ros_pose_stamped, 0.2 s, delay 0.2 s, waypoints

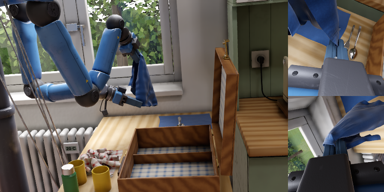R 507 -7 345, 53 30 -79, -59 -54 -60, 6. L 457 -75 160, 85 -25 -47, -29 -96 0, 5. Base. Camera -185 -1514 659, 41 87 -28, 89 -45 -10
right_pose: {position: {x: 0.5073, y: -0.0072, z: 0.3449}, orientation: {x: -0.858, y: 0.400, z: -0.187, w: 0.263}}
right_gripper: {position: 0.0063}
left_pose: {position: {x: 0.4566, y: -0.0754, z: 0.1599}, orientation: {x: 0.848, y: -0.125, z: 0.511, w: 0.074}}
left_gripper: {position: 0.0054}
base: {forward: 0.0000, left: 0.0000, turn_left: 0.000}

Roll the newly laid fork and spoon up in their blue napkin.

right_pose: {position: {x: 0.5071, y: -0.0072, z: 0.3454}, orientation: {x: -0.858, y: 0.400, z: -0.187, w: 0.263}}
right_gripper: {position: 0.0002}
left_pose: {position: {x: 0.4568, y: -0.0750, z: 0.1600}, orientation: {x: 0.848, y: -0.125, z: 0.510, w: 0.077}}
left_gripper: {position: 0.0003}
